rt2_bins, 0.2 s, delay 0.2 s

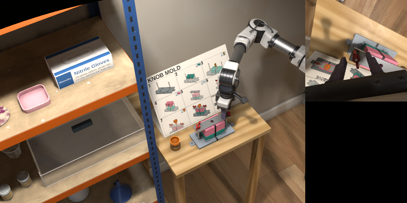R 624 215 113, 0 -1 -100, 12 99 -1, 50. Base. Camera 405 1450 1611, 28 -61 -75, -94 -32 -9

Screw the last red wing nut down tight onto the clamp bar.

0 128 128 128 128 128 128 254 128 128 128
